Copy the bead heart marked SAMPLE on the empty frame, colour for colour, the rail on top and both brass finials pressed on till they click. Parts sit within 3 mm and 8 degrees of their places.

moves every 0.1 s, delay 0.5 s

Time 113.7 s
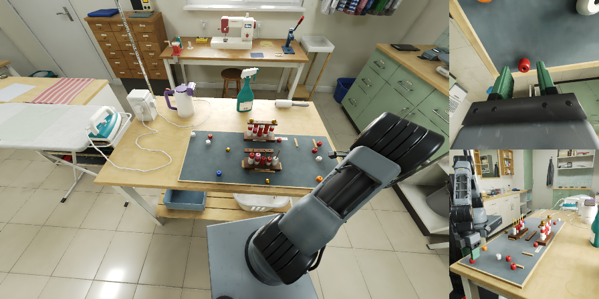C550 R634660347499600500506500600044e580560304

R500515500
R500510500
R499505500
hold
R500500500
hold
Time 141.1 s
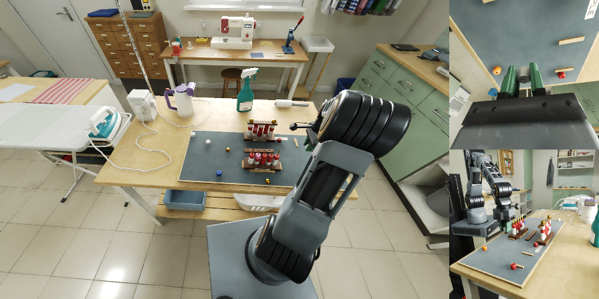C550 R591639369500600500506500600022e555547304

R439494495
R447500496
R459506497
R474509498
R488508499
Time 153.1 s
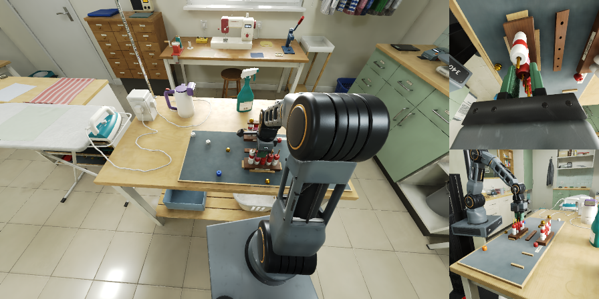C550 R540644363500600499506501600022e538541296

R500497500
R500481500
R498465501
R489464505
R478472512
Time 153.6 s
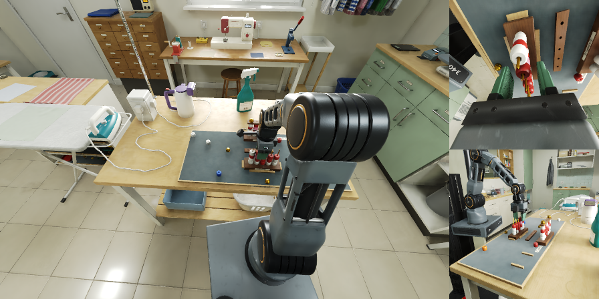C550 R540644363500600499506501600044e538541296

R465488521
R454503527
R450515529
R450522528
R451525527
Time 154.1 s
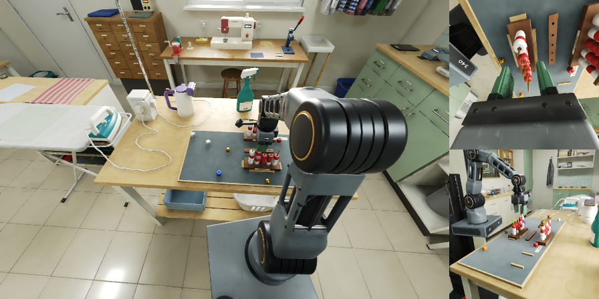C550 R536630365500600500506500600044e537539290

R452527527
R453530527
R454532526
R456532525
R460531523
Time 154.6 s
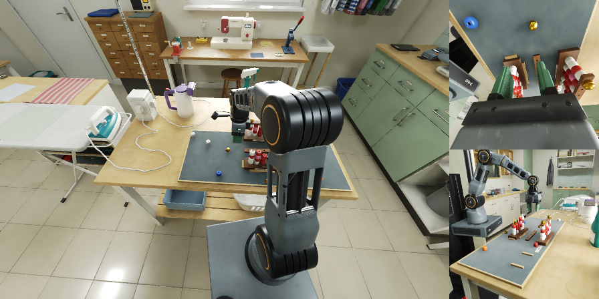C550 R511635379501600499506501600044e530545304

R470526517
R480520511
R489512507
R495507504
R498503501
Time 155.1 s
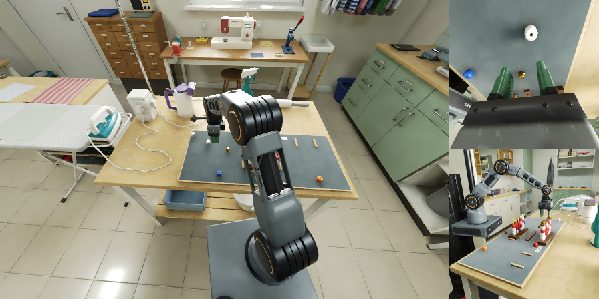C550 R486652393501600499506501600044e516560322

R499501500
hold
hold
R501509500
R501517500
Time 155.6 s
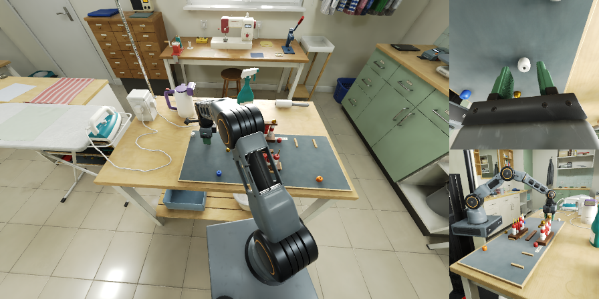C550 R477660397500600499506501600044e510571329

R500516501
R500510500
R500505500
hold
R500500500
hold
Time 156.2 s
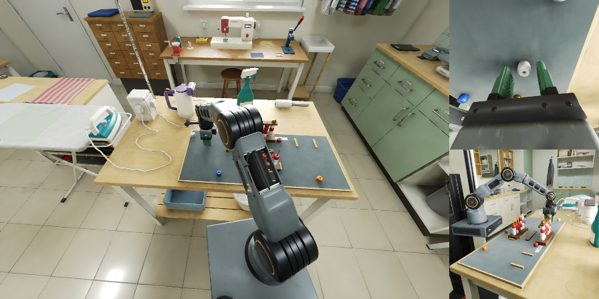C550 R477665397500600499506501600044e509573330

R500500500500500500460
R500500500500500500460
R500500500500500500460
hold
R500500500500500500465
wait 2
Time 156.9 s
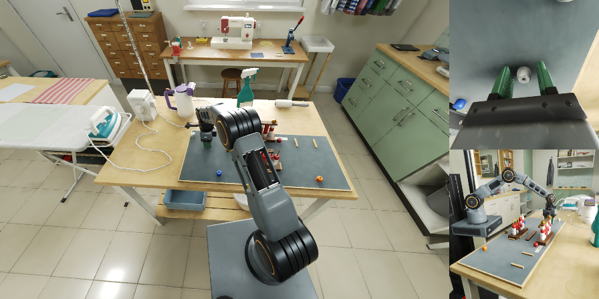C550 R477666397500600500506500600044e509574331

hold
R501497500
R506484497
R513470493
R527463486
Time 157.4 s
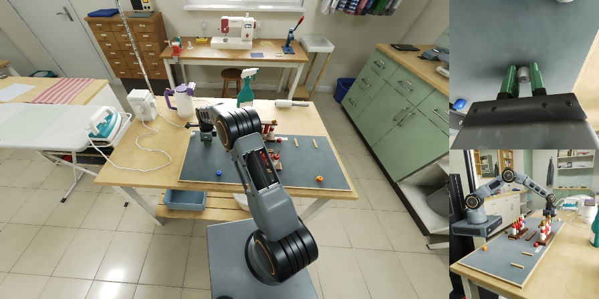C550 R477667397500600500506500600022e509574330

R541463479
R548466474
R550470473
R552474473
R553475472
R554477471
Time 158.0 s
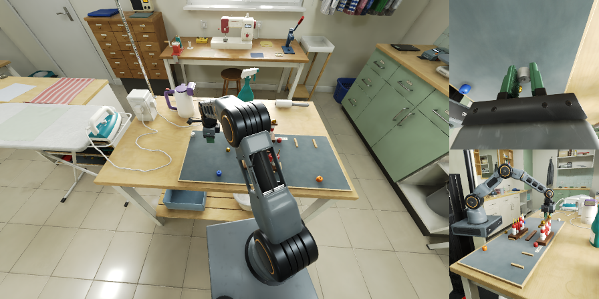C550 R484655394500600500506500600022e514564325

R554480471
R554484472
R552488473
R543495477
R532502483
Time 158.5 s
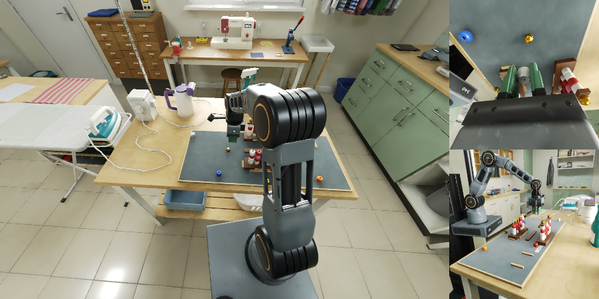C550 R512639380499600500506500600022e528547307

R518506491
R507507497
R502504500
R501502500
hold
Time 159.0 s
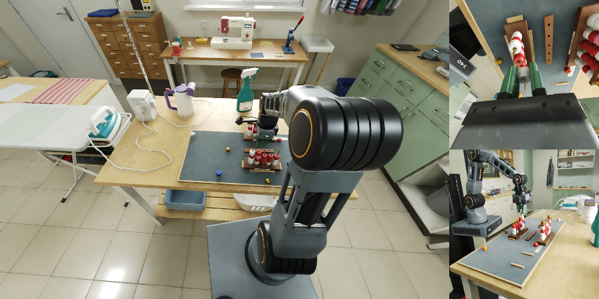C550 R540631365499600500506500600022e537540290

hold
hold
R499504500
R499509500
R499511501
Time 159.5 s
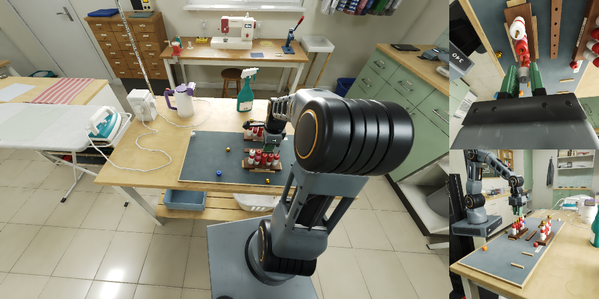C550 R545633363500600499506501600022e538539290

R500511500
R500513500
R500515500
R500514500
R500511500
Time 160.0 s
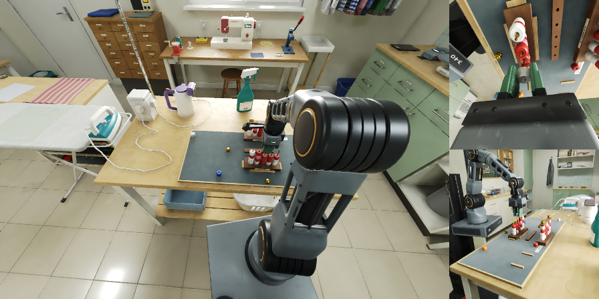C550 R545636363500600499506501600022e538540291

R500506500
hold
hold
R500499500500500500522
hold
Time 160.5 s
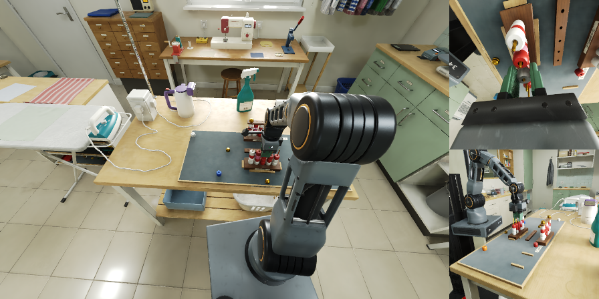C550 R544644363500600499506501600022e539541296

R500500500
hold
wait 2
R500497500
R500482500
R502466503
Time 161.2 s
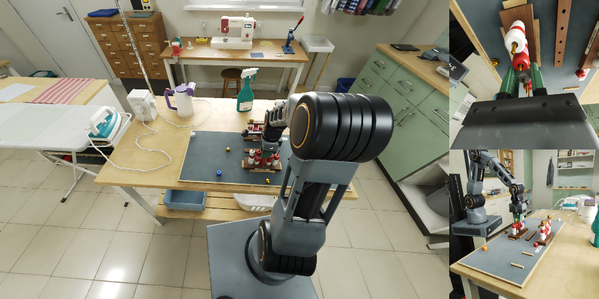C550 R544644363500600499506501600028e539541296

R511462513500502502500
R522468526500503504500
R532479539500505506500
R538489546501506508500
R541499549501506509500
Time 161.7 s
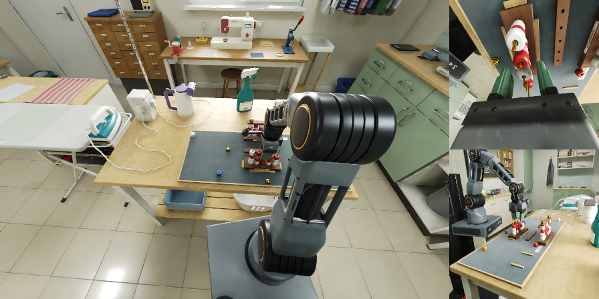C550 R544641363500600499506501600044e539541294

R541509548502507509500
R537523545502507509500
R532535539502507508500
R521548526502506506500
R510556513502504505500
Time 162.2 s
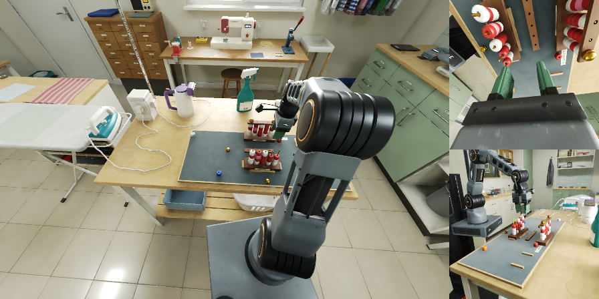C550 R557626379491600500513501599044e544544301

R503550505502502503500
R501538501
R500523499
R500512499
R501505500
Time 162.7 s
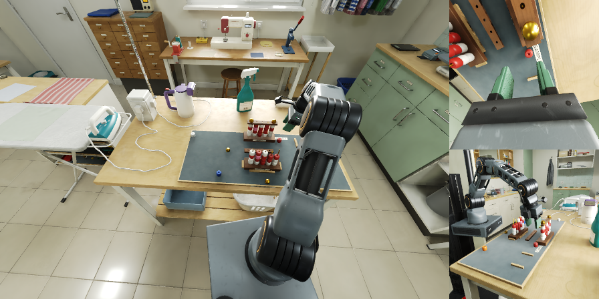C550 R575644401474597505525502597044e559565326

hold
R500501500
hold
hold
hold
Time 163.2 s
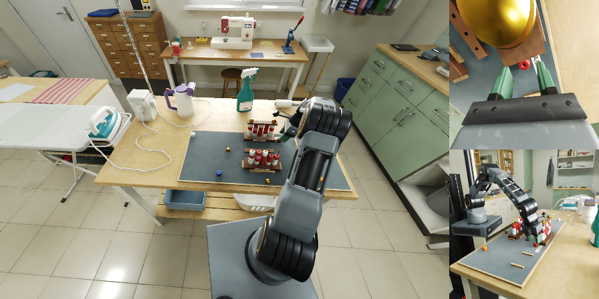C550 R576659402473596507526501596044e561570329

R500508500
R500516500
R500515500
R500510500
hold
R500501500
hold
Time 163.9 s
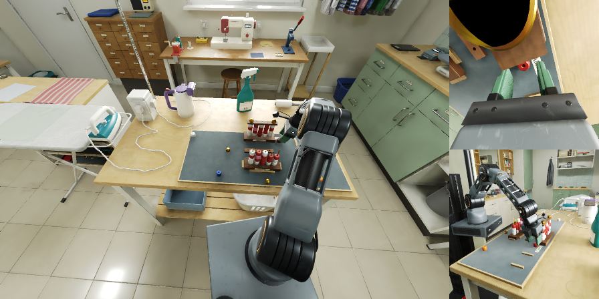C550 R576660402473596507526501596044e561570329

hold
R500500500500500500460
R500500500500500500460
R500500500500500500460
hold
R500500500500500500463
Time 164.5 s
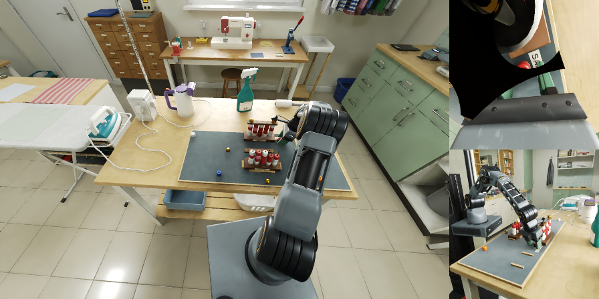C550 R576665401473596507526501596044e562572331

hold
hold
hold
R500497500
R500480500
R500462499
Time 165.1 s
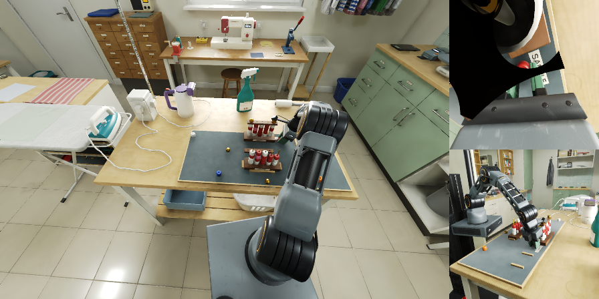C550 R576665401473596507526501596023e562572331

R497454495
R493453489500498500500
R485457475499495500500
R478462462499493500500
R474468454500492500500
R472475450500491500500
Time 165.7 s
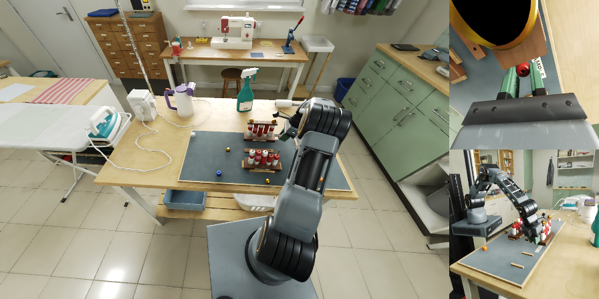C550 R576654401473596507527500596023e560566326

R471483450499491501500
R472490452499492501500
R478500462499495500500
R485507474
R492509487
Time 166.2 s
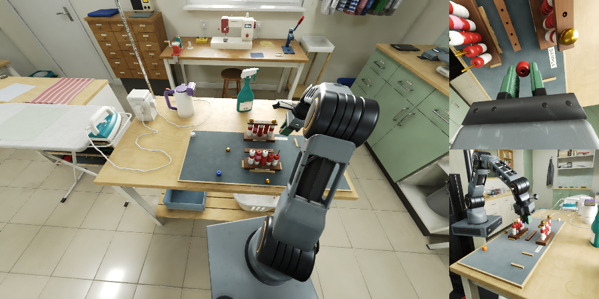C550 R567634386473596505518500598023e553550311

R497507496
R500505499
hold
R500501500
R500500500500499500500
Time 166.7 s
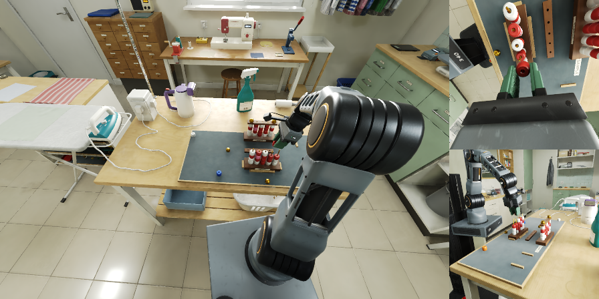C550 R554630364473596502507500600023e544540292

hold
hold
R500504500
R500508501
R500510501
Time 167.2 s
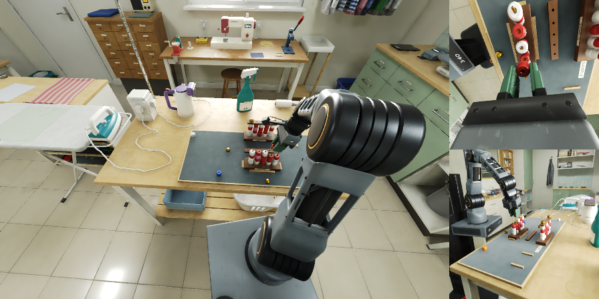C550 R554632362472596501506501600023e544540292

R500511500
R500513500
R501515500
R500514500
R500511500
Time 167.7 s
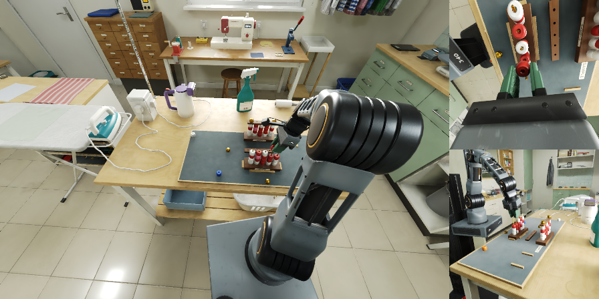C550 R554634362472596501506501600023e544541293

R500506500
hold
hold
hold
R500500500500500500521
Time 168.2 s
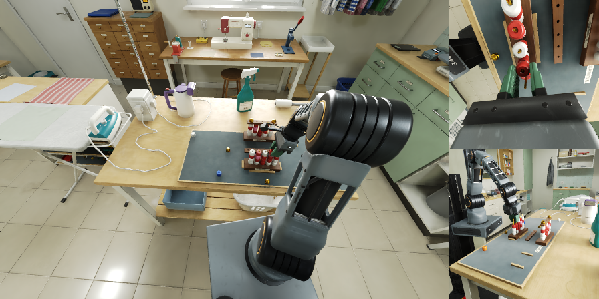C550 R554641362472596501506501600023e546542297

hold
hold
hold
hold
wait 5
R500489500
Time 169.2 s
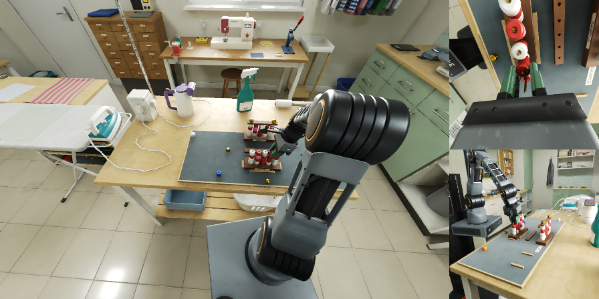C550 R554643362472596501506501600024e546542298

R500471500
R492463504
R478467511
R463479519
R451493525500500499500
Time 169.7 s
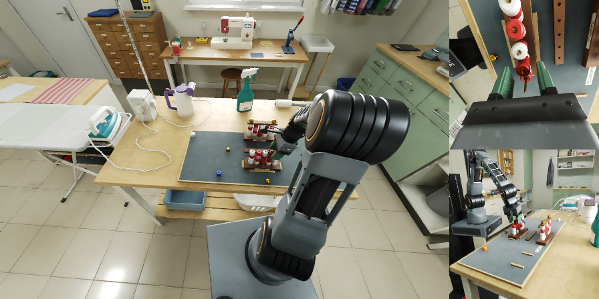C550 R554643362472596501506501600044e546542297

R445504528500500498500
R443510529500500497500
R444514529500500498500
R445516529500500498500
R446518528500500498500
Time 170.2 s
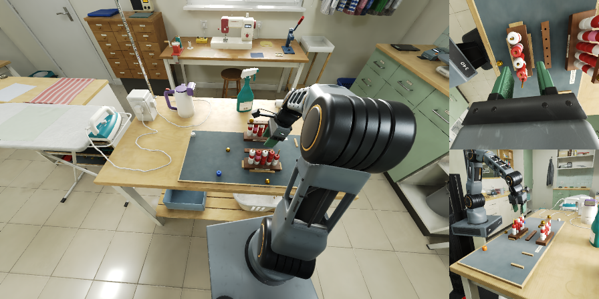C550 R542627368473596501506501600044e542540292

R446520528500500498500
R446521528
R446522528501500498500
R446523528501500498500
R446524528500500498500
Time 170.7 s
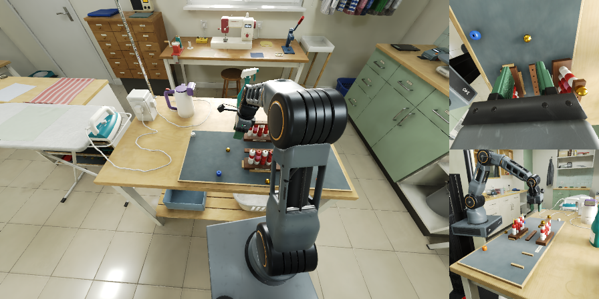C550 R511634384479598500506501600044e533546306

R448526528500500498500
R450526527500500498500
R456524523
R466520518501500500500
R478515512501500500500
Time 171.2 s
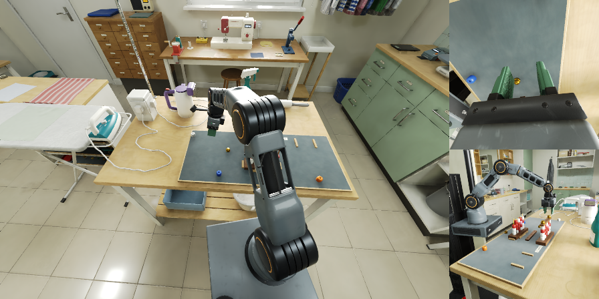C550 R478647401484599500506501600044e515566327

R489510506
R495506503
hold
hold
hold
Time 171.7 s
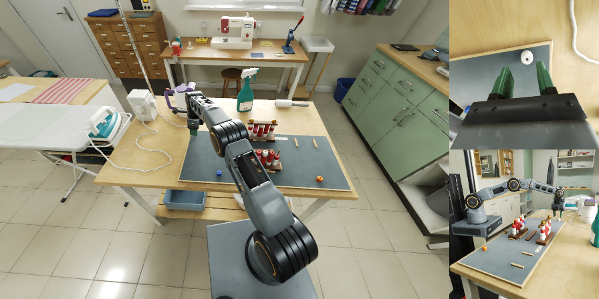C550 R457658411487599500505501600044e502593337

R500509501
R500516501
R500516500
R500510500
R500505500
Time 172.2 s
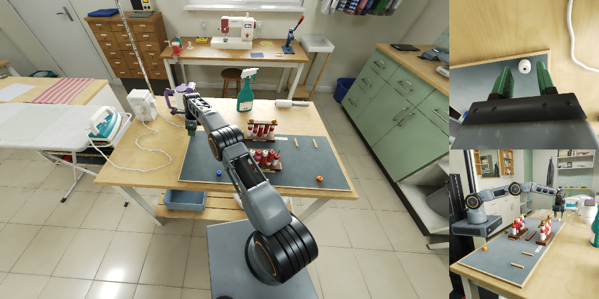C550 R455660412486599500506501600044e501596338

hold
hold
R500500500500500500460
R500500500500500500460
R500500500500500500460
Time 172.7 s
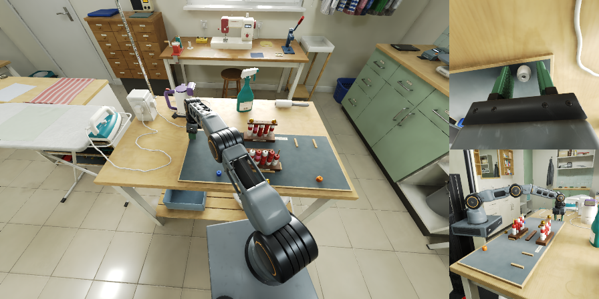C550 R455666412486599500505501600044e501599338

hold
hold
R501500500500500500463
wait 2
R500497499
R505486497
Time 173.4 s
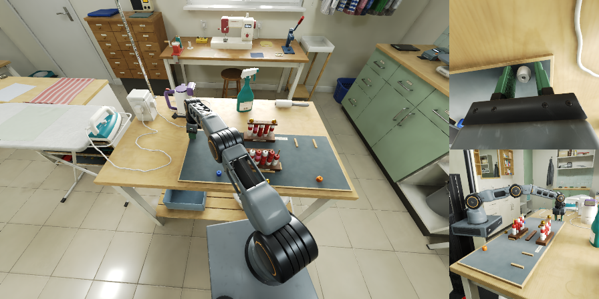C550 R455666412486599500505501600028e501600338

R512475495
R525471488
R537472481
R547473477
R551476475
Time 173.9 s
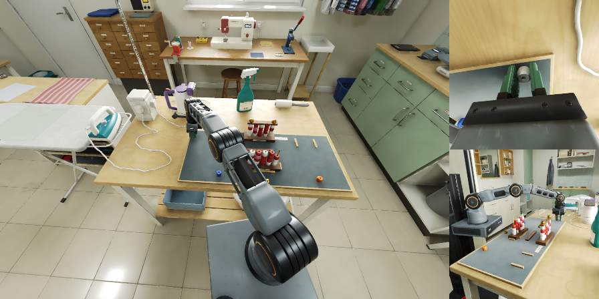C550 R456664411486599500505501600022e502596338

R552478474
R553479474
R554480474
R554482473
R554483473
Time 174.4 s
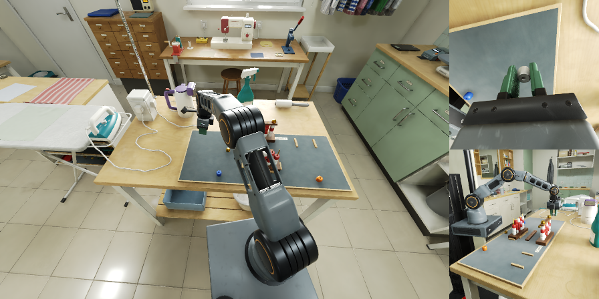C550 R474650403486599501506500600022e511573330

R554483474
R555484474
R556486473
R556487473
R555488474
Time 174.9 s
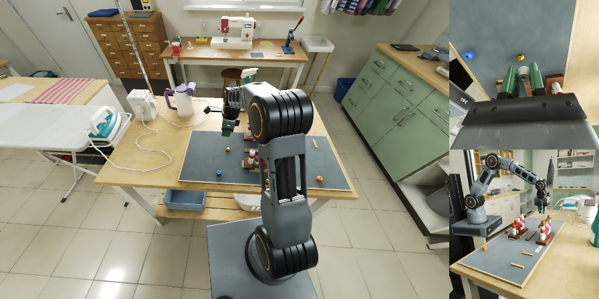C550 R504639388485599501506500600022e526552315

R554491475
R553494475
R544499479
R532504485
R519506492
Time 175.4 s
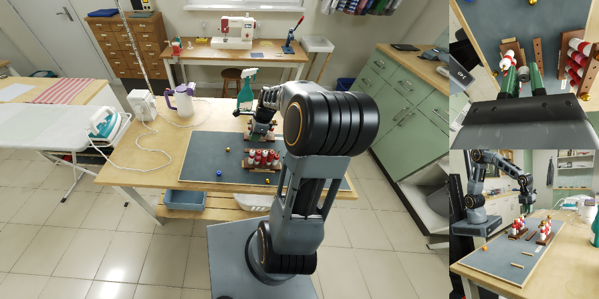C550 R534630374485599500506500600022e537542299

R509505497500500499500
R503504500
hold
hold
R500500500
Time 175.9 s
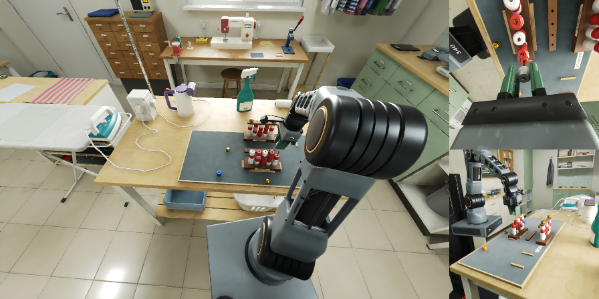C550 R557629362485599500506501600022e542540290

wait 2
R500504500
R500508499
R500511499
R500512500
R500516501
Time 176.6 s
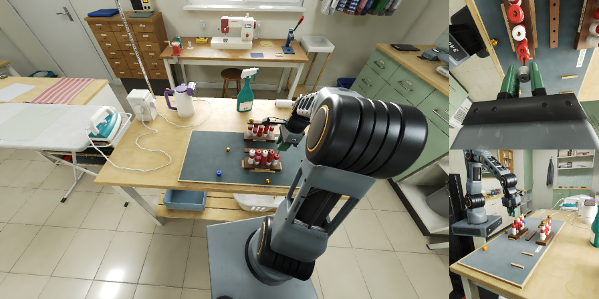C550 R559631362486599500506501600022e543540290

R500520501
R500519500
R500514500
R500507500
R500502500
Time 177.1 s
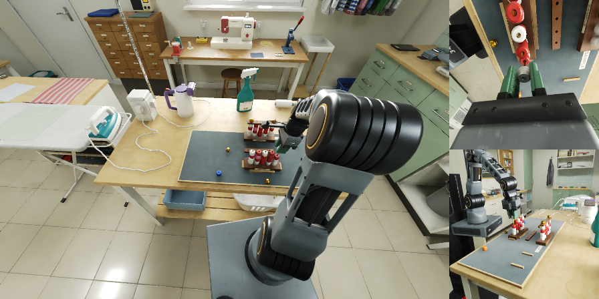C550 R558636362486599500506501600022e544541294

hold
hold
R500500500500500500522
hold
hold
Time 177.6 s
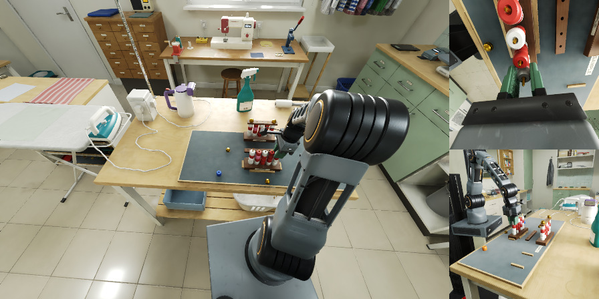C550 R558644362486599500506501600022e545542297

hold
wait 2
R500489500
R500471500
R495464507500500499500
R488472519500500498500
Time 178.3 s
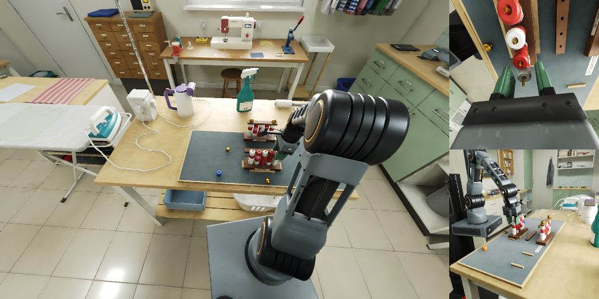C550 R558644362486599500506501600044e545542297

R481492532499499496500
R475516541499498495500
R475536540500498494500
R480549532500498493500
R487550521500499495500
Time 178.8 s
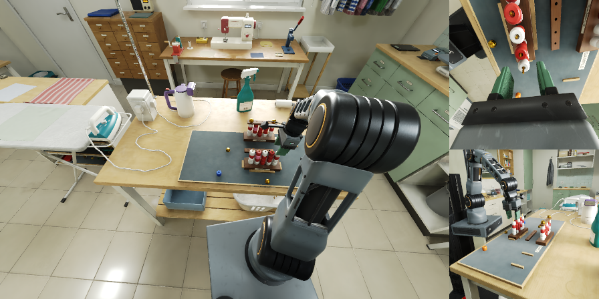C550 R558634363487599500506500600044e543540293

R494544511501500497500
R499532503
R500518500
R500508500
R500504500
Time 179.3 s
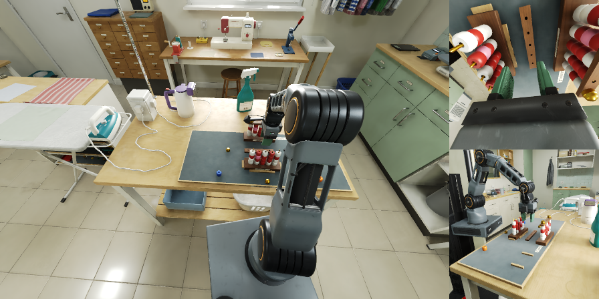C550 R546644382497600499502501600044e541548311

hold
hold
hold
R500508499
R500517499
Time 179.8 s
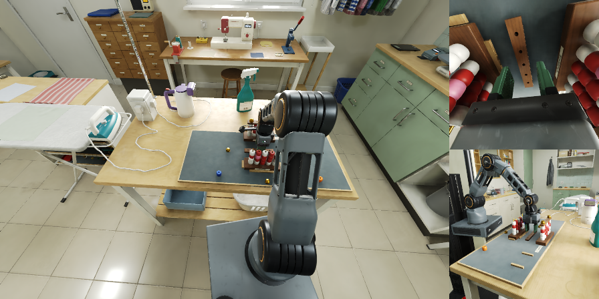C550 R544660385500600499502501600044e540555319

R500517500
R500511501
hold
R500501500
hold
